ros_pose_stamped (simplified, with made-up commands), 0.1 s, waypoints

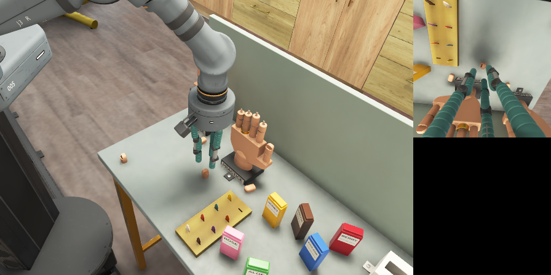R 594 -6 81, 0 0 -100, -99 -12 0, 30. Base. Camera 625 -529 682, -5 70 -71, 99 11 4
pose: {position: {x: 0.5943, y: -0.0058, z: 0.0807}, orientation: {x: 0.748, y: -0.664, z: 0.002, w: 0.001}}
gripper: {position: 0.0301}
base: {forward: 0.0000, left: 0.0000, turn_left: 0.000}

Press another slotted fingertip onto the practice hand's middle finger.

pose: {position: {x: 0.5940, y: -0.0053, z: 0.0806}, orientation: {x: 0.662, y: -0.750, z: 0.001, w: 0.001}}
gripper: {position: 0.0295}
